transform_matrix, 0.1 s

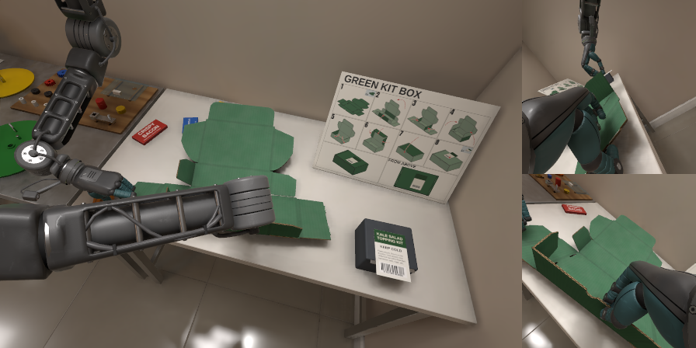R 525 -52 914, -2 -14 -99, -27 95 -13, 0, tips 16 37 124, 22 50 126, 5 49 123, -12 47 121. L 230 -55 835, 43 3 -90, -90 -8 -43, 31, tips 16 -16 107, 16 -79 107, 6 -44 74, -10 -40 66. Base. Camera 617 -319 1455, -10 60 -79, 97 24 7
right matrix: -0.963 -0.270 -0.023 0.525 -0.264 0.955 -0.137 -0.052 0.059 -0.126 -0.990 0.914; gripper: 0.000; thumb: 0.016 0.037 0.124; index: 0.022 0.050 0.126; middle: 0.005 0.049 0.123; ring: -0.012 0.047 0.121
left matrix: 0.083 -0.899 0.429 0.230 -0.997 -0.077 0.033 -0.055 0.004 -0.431 -0.903 0.835; gripper: 0.031; thumb: 0.016 -0.016 0.107; index: 0.016 -0.079 0.107; middle: 0.006 -0.044 0.074; ring: -0.010 -0.040 0.066
base: 0.000 0.000 0.000

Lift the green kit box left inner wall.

right matrix: -0.960 -0.278 -0.020 0.525 -0.273 0.954 -0.125 -0.053 0.054 -0.115 -0.992 0.913; thumb: 0.017 0.063 0.112; index: 0.018 0.029 0.115; middle: 0.005 0.048 0.122; ring: -0.011 0.043 0.120
left matrix: 0.083 -0.899 0.429 0.246 -0.997 -0.076 0.033 -0.052 0.004 -0.431 -0.903 0.835; gripper: 0.030; thumb: 0.016 -0.015 0.107; middle: 0.006 -0.043 0.075; ring: -0.009 -0.040 0.066
